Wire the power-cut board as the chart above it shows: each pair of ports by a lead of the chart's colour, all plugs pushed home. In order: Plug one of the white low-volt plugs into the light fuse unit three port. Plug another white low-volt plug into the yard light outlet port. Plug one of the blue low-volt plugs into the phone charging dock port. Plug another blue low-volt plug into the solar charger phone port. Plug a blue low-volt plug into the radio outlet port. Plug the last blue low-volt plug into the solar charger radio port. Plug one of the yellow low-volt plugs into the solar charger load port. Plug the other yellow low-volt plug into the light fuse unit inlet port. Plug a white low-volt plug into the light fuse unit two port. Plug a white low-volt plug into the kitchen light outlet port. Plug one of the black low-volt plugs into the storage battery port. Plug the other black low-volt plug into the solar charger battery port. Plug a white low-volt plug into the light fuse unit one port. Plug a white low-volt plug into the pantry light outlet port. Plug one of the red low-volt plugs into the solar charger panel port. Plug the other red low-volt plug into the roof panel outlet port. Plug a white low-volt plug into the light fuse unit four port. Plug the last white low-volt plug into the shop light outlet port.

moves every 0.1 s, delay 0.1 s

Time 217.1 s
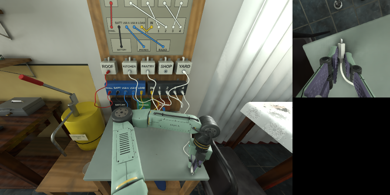C533 R560639308494598484406500533013e474583332 E500533

R497461513500488501500e493478497
R494461517500480501500e490475494
R493467520500474502500e486478493
R491471522500470502500e484479491
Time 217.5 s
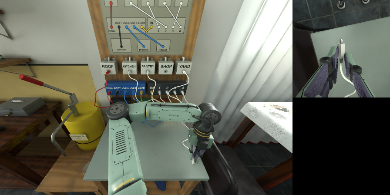C533 R558624313497599483401499516013e471575330 E500533

R490474523500469502500e484480490
R489475521500470502500e485483490
R489474520499470502500e485481489
R488474519499469502500e485480488
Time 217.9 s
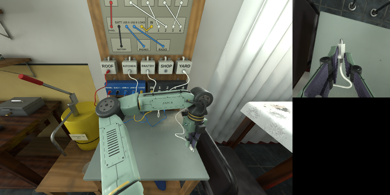C533 R554612323502598483404496471013e464566326 E500533

R488474518499469502500e486479487
R488472518499470501500e487479486
R488472517499470501500e488480486
R489474518499470501500e490480486
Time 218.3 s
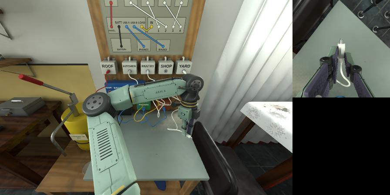C533 R549600331508598483428494431013e458557320 E500533

R489474520499470501500e492479486
R490475521498470501500e495480487
R491475522498469501500e497489493
R492478524499470501500e499497498
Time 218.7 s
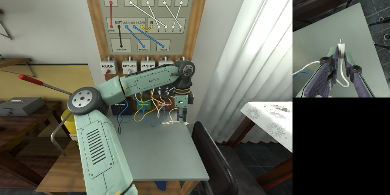C533 R544588339513598486465491407013e454548315 E500533

R492479525499470500500e500493496
R493479526498470500500e502494498
R494479526498470500500e504497501
R495481526499471500500
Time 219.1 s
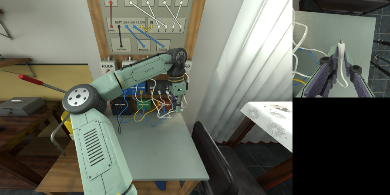C533 R540578350519598490511488401013e454546313 E500533

R494480526499470500500e505493499
R494479526499469499500e505496501
R495480526499470499500
R495479525499470499500e509492501
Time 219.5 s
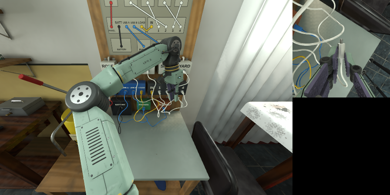C533 R538570361522597497553485417013e457544314 E500533

R495477524500470499500e510494502
R494477524500470499500e510491500
R494475523500469498500e512493503
R494475521500470498500
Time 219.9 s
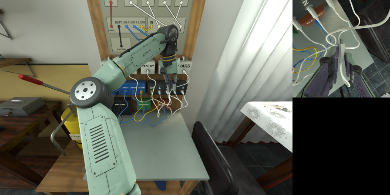C533 R535560372523597506584483449013e461540314 E500533

R493474522500470499500
R493474524500475499500e521489503
R494476526500480499500e525495508
R495487527500487499500e523496508
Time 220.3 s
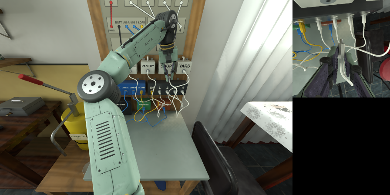C533 R532548382521597515597481488013e468536315 E500533

R497497524501494500500
R498502518
R500503512
hold
